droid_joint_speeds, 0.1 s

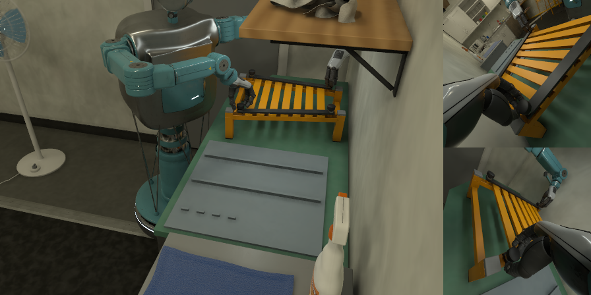R joints 106 13 -93 106 87 -50 11, 397 104 149, 0 0 -100, 9 100 0, 37, tips 15 21 124, 24 73 125, 6 73 125. L joints 108 80 -96 64 128 -84 -82, 464 533 149, 1 0 -100, -42 91 -1, 3, tips 2 -41 120, 24 -63 126, 6 -56 123. Torso joints 235. Base. Camera 1431 -701 852, -68 47 -57, 57 82 -1

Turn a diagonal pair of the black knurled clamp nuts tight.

[0.00, -0.02, 0.00, -0.01, 0.00, 0.00, 0.01, 0.61, 0.000, 0.000, 0.000, 0.000, 0.000, 0.000, 0.000, 0.000, 0.000, -0.03, 0.58, 0.10, 0.88, -0.27, 1.00, 1.49, 0.69, 0.008, 0.023, 0.002, 0.000, 0.000, 0.000, 0.009, -0.034, 0.002, 0.000, 0.000, 0.000, 0.00]
